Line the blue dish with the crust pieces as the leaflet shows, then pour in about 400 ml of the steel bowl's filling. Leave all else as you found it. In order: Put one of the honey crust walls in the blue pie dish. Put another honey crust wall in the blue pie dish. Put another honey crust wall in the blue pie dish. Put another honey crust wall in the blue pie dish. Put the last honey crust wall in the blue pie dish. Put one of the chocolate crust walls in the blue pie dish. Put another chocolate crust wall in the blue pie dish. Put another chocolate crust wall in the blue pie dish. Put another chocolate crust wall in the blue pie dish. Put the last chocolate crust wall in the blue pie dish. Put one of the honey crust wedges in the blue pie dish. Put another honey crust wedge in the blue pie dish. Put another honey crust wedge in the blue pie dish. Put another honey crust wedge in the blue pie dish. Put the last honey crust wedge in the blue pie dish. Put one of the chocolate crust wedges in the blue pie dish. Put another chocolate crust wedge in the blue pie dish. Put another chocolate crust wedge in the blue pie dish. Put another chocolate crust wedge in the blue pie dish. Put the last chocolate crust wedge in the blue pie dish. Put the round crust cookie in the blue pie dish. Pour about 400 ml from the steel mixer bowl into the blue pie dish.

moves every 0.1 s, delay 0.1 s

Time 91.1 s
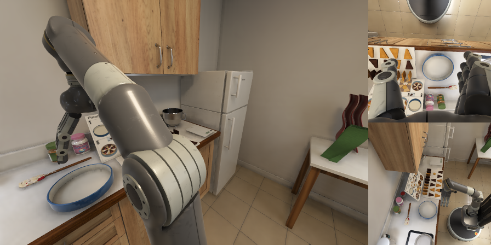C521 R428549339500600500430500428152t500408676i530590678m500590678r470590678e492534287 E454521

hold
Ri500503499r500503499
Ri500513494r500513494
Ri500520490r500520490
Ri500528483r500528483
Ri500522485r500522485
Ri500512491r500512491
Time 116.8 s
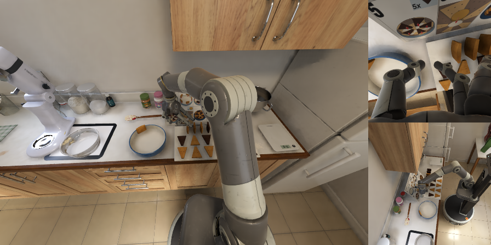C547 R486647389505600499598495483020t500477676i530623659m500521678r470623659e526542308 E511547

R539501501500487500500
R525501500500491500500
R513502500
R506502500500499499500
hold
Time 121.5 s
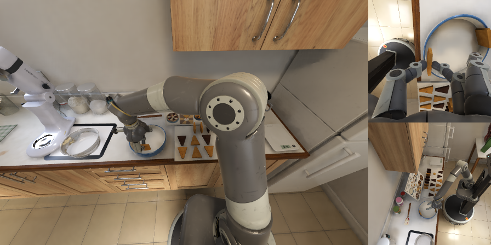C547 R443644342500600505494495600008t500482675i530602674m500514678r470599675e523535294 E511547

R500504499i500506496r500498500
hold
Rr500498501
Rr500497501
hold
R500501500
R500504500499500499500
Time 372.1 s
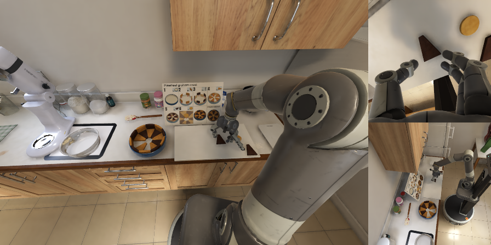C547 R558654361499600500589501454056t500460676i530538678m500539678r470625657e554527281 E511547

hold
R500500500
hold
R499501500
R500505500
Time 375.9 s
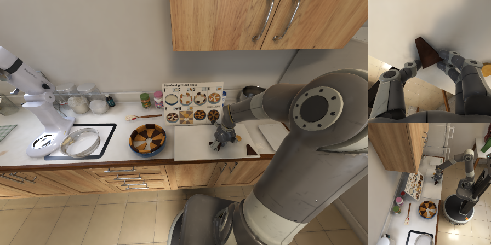C547 R555663352500600500580500560037t500468676i530531678m500529678r470611668e556527280 E511547

R490501495500462500500e503500497
R488501495500462500500e504500498
R487500495499463500500
R485500495499462500500
R483501495500462500500
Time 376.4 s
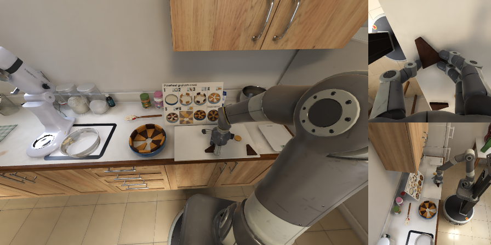C547 R548663349500600500518500598037t500468676i530531678m500529678r470611668e556527278 E511547

R482501495500462500500
R481501494500462500500
R480501493500462500500
R479501491500463500500
R480501491500467500500
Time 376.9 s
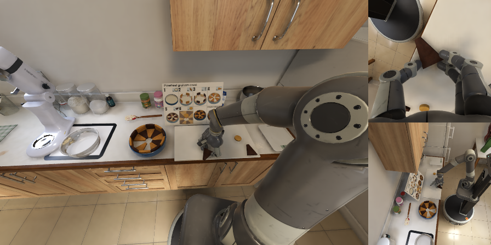C547 R537664346500600500446500584037t500468676i530531678m500529678r470611668e555526277 E511547

R483501493500472500500
R487501494499480500500
R492501496499488500500
R496501498500494500500
hold
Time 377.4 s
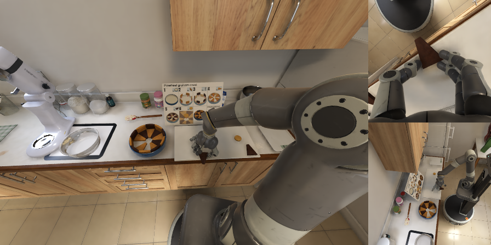C547 R530663343501600500417500556037t500468676i530530678m500528678r470611668e553526276 E511547

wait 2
R500500499t500501500i500499500
R500499499t500499500i500499500m500499500
R500496500t500498500i500501500m500502500
R500493500500500500500t500497500i500503500m500503500
R500492497500496500500t500497500i500504500m500505500r500501499
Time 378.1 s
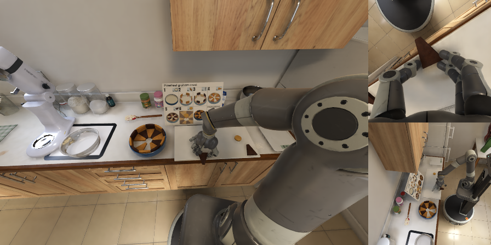C547 R530663342500600500417500555038t500467676i530531679m500529678r470611668e552525274 E511547

R499493492501490500500i500502500r500507495
R498497485503481499500r500510492
R496500479504473498500r500510492
R496502476504470499500r500507494
R497504478503472499500r500505496
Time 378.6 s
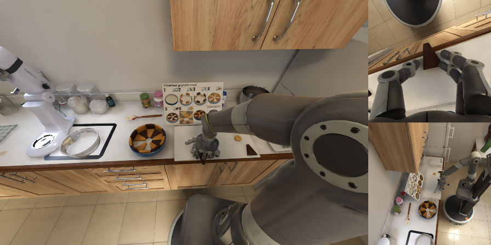C547 R529660336501600504404500530045t500464676i530534679m500533678r470619661e543523263 E511547

R499509487502483499500
R500512495501494500500
R500509500500498501500
R500504500
hold
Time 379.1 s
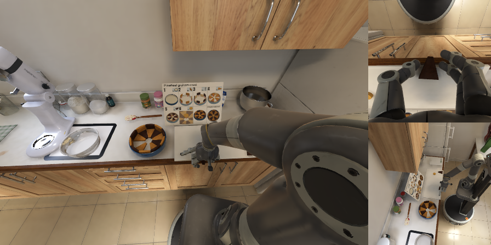C547 R528665330500600508400500502046t500464676i530534679m500533678r470624657e539523258 E511547

hold
hold
R500500500t500509500i500490500m500491500
Rt500513500i500487500m500488500
Rt500513500i500487500m500488500
Rt500502499i500497499m500498499
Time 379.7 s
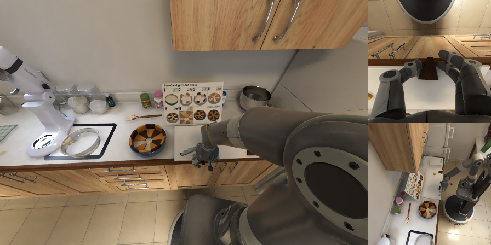C547 R528665330500600508400500502033t500470676i530527679m500527678r470624657e539523259 E511547

Rt500505498i500495498m500496498r500497503
Rt500509496i500493497m500492497r500493506
Rt500513496i500491497m500490497r500493506
Rt500511497r500492506
R500499500m500489497r500492506
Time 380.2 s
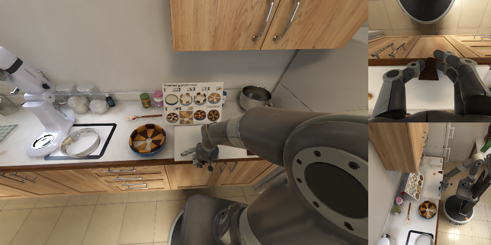C547 R528665330500600508400500502022t500478675i530515676m500523678r470619662e539523259 E511547

R500496500i500498500m500487497r500492506
R500490500i500498500m500486496r500492505
R500484500r500492505e481501482
R500481500t500509497m500485495r500493504e479502479
R500482500i500499500r500493504e483503481
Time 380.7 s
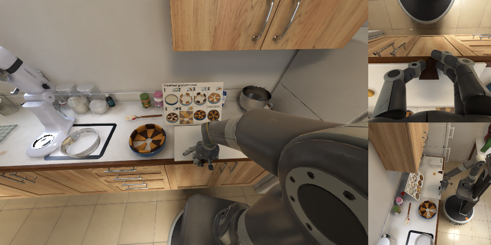C547 R528661330500600508400500502022t500479675i530511675m500524678r470607670e534523254 E511547

R500486500
Rr500495502
hold
Rr500496501
Rr500496502
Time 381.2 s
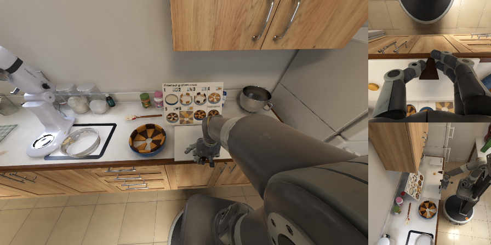C547 R528655330500600508400500502022t500479675i530510675m500524678r470598675e529524247 E511547

Rr500508496
Rr500508496
Rr500508496
Rr500508495
Rr500508495
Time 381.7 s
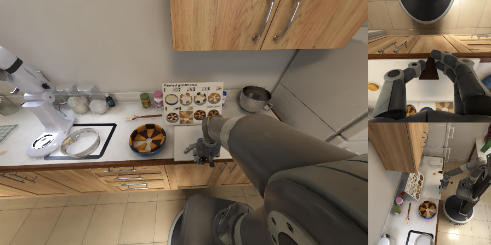C547 R528655330500600508400500502022t500479675i530510675m500524678r470605671e529524248 E511547

Rr500508495
Rr500508495
Rr500507495
hold
hold
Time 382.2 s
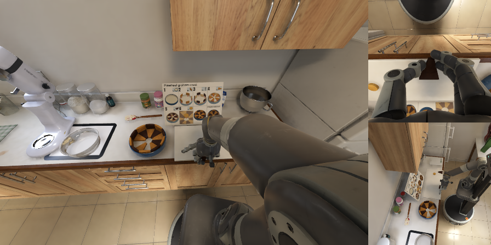C547 R528655330500600508400500502022t500479675i530510675m500524678r470616664e529524248 E511547

R495489502500497500500
R487480505499493500500
R470485510498483500500
R455495517497473501500
R453499519496473501500
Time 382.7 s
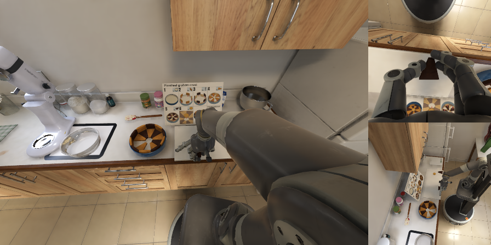C547 R518649334499600506402500482022t500479675i530510675m500524678r470618663e530524248 E511547

R458499517497476500500
R459500515498476500500
R459500515498476501500
R459500516497476500500e520515557
R455500517497474500500e511521560
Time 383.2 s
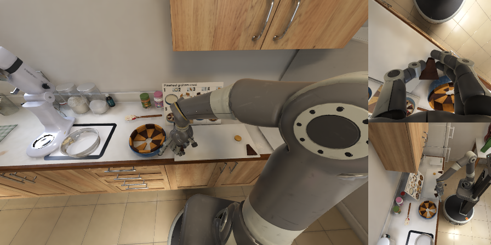C547 R494649342498600499422498438022t500479675i530510675m500524678r470618662e548525276 E511547

R448500519498471499500e497526561
R444500520498469498500e484530559
R443500520498468498500e473532553
R443501520498467498500
R444500520499467498500
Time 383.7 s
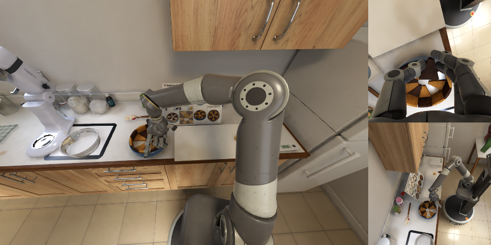C547 R465649353504600493470495405022t500479675i530510675m500524678r470618662e543541309 E511547

R444500520499468498500
R445500519500469497500
R452501516500473498500
R463501512501479499500
R477501509501486499500
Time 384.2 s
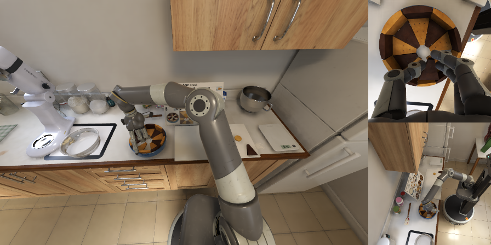C547 R436650363513599494526491404022t500479675i530510675m500524678r470618662e517560324 E511547

R489502504501493500500
R496502502
hold
hold
hold
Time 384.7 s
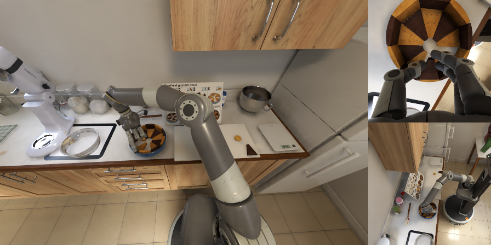C547 R431651365514599497535492407022t500479675i530510675m500524678r470618662e509565324 E511547

R502503500
R503507500
R502512500
R500515499
R498515499
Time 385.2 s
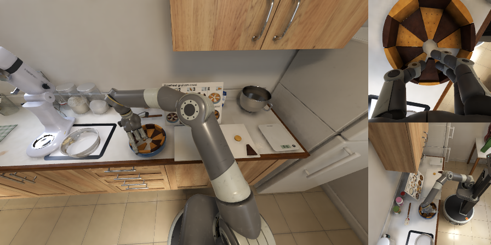C547 R432655365514599497535492407022t500479675i530510675m500524678r470618662e510565325 E511547

R497513499
R497511499
R498509499
R499506500
R500504500
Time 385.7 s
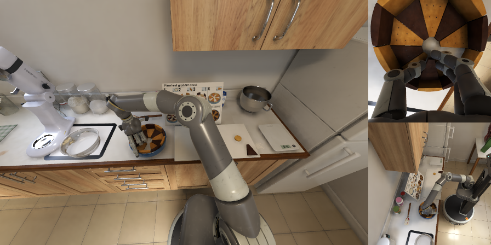C547 R431661364514599497535492407022t500479675i530510675m500524678r470618662e508568326 E511547

hold
R499500499
hold
R500500500500500499500
hold
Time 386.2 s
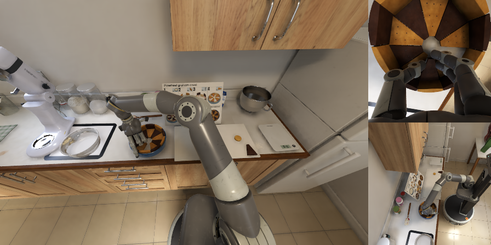C547 R430662364514599497535492407022t500479675i530510675m500524678r470618662e508569327 E511547

hold
Rt500507498m500489497r500505496
Rt500502499m500496499r500502499
Rt500499500i500501500m500501500r500499501
Rt500498500i500502500m500502500
Rt500497500i500504500m500503500
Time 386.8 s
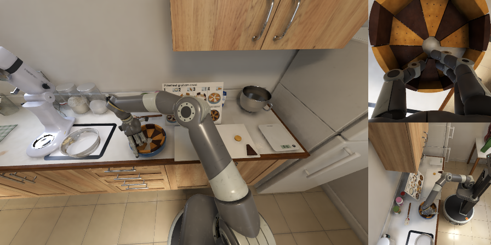C547 R430662364514599497535492407025t500478675i530511675m500526679r470619662e507569326 E511547

Rt500496500i500505500m500504499
Rt500491501i500514502m500506500r500503497
Rt500489501i500514503m500502500r500505496
Rt500489501i500512502r500506495
Rt500491501
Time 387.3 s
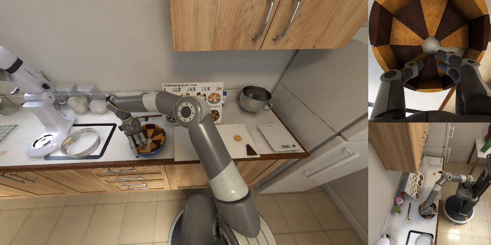C547 R430662364514599497535492407037t500470675i530525677m500531679r470622660e507569326 E511547

R500499500t500493501r500502498
R500491500
R501480500500501500500t500498500
R508471499500507500500t500504500i500501501e510488496
R518470498500516501500t500505500
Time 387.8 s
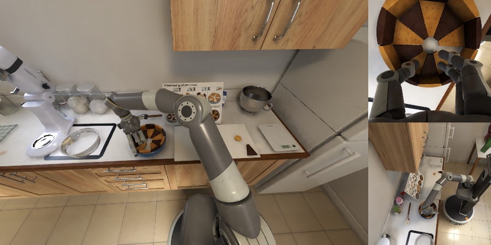C547 R431656364514599497533492406044t500463676i530529678m500530678r470624657e508567325 E511547

R531481497500528501500t500505500
R542493495500538501500
R546499494500541501500
R547499494500542500500
R546499494500543500500
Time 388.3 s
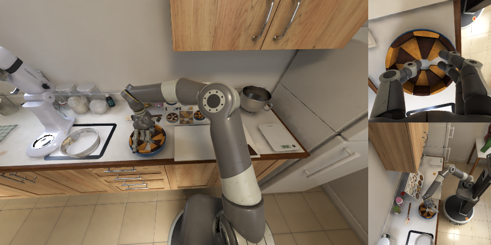C547 R451649362508599491471494405039t500468676i530530678m500530678r470624657e525554322 E511547

R546500494500542501500
R546500494500542501500
R546499494500542500500
R546499493500542499500
R546500493501542499500
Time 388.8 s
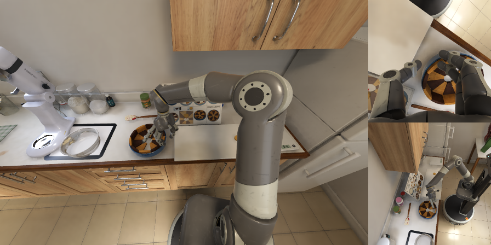C547 R476649358498599490410494457039t500468676i530530678m500530678r470624657e544540308 E511547

R546500493501542499500
R546499494500542499500
R545499494500542499500
R545500493500542499500
R545500493500542499500
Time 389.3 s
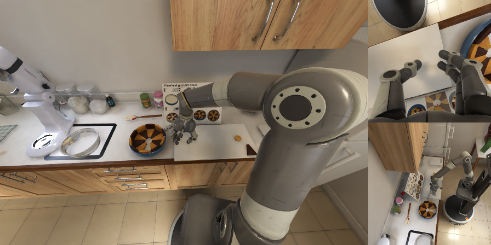C547 R502649355493600495408495538039t500468676i530530678m500530678r470624657e549529287 E511547

R545500494500541499500
R545500494500541498500
R545500493500542498500
R545500493500542498500
R545500493499542498500
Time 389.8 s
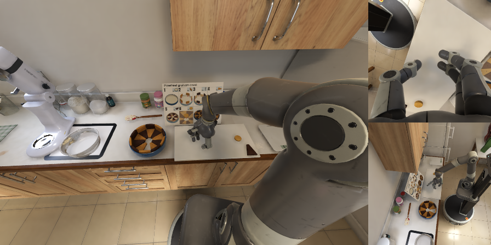C547 R527649351494600502465496594039t500468676i530530678m500530679r470624657e547524271 E511547

R545500494499542499500
R545500494499542499500
R545500493499541498500
R545500494499541498500
R545499495499542499500
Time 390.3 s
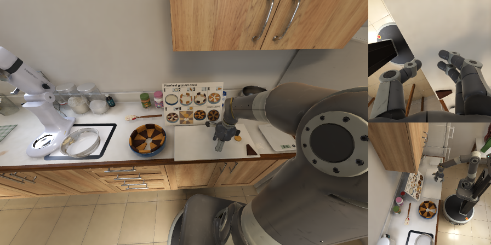C547 R553649348498600504545498589039t500468676i530530678m500530678r470624657e547523265 E511547

R545499494499542499500
R545500494498542499500
R545500494498542500500
R545501494499542500500
R545500494499542499500
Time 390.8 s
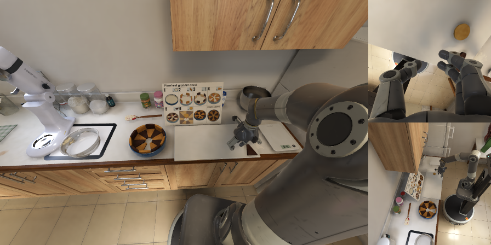C547 R578649344500600502596500527039t500468676i530530678m500530678r470624657e551524266 E511547

R544500494499541499500
R541502495499539500500
R533508496499530500500e517504508
R523513497500520500500
R511512498500511500500
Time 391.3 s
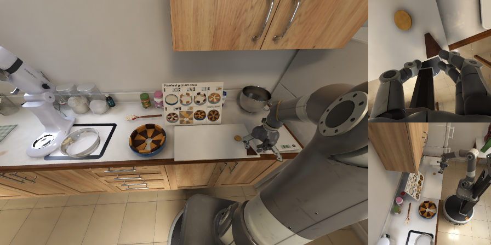C547 R599651341500600500591500459039t500468676i530530678m500530679r470624657e558525271 E511547

R502508500
hold
R500501500
hold
hold
R500502500t500496500i500504500m500503500
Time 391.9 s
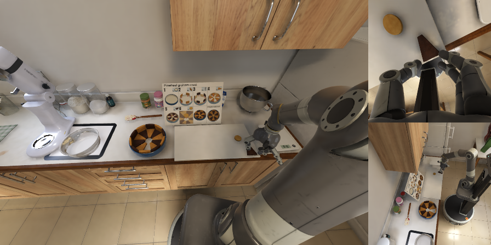C547 R601655341500600500588500453039t500468676i530530678m500530679r470624657e561526273 E511547

R500506500t500491500i500509500m500508500
R500510501
R500512501
R500512500
R500512500
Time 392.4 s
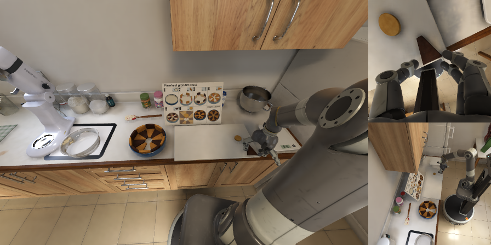C547 R601659341499600500588500453054t500460676i530538679m500538679r470624657e563527275 E511547

R501509500500500499500
R501506500
R500503500
R499502500
hold
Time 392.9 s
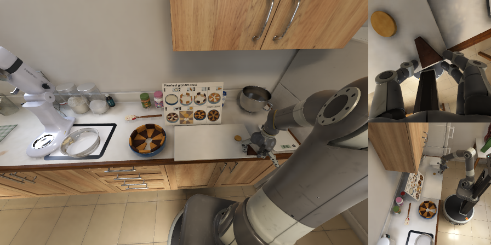C547 R601663341500600500588500453055t500459676i530539679m500538679r470624657e565528277 E511547

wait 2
Rt500509500i500491500m500494500
Rt500511500i500489500
Rt500505500i500494500m500494500
Rt500505500i500495500m500494500
Rt500502499i500498499m500498499r500499501
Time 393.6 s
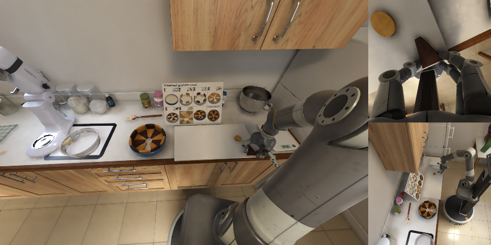C547 R601663341500600500588500453042t500467676i530531679m500533679r470624657e565528277 E511547

Rt500503499i500497499m500499499r500494505
R500500501500504500500t500504499i500495499m500498499r500493506
R498500503500511500500r500492506
R497500506500519500500i500496499r500492506
R496500509500527500500
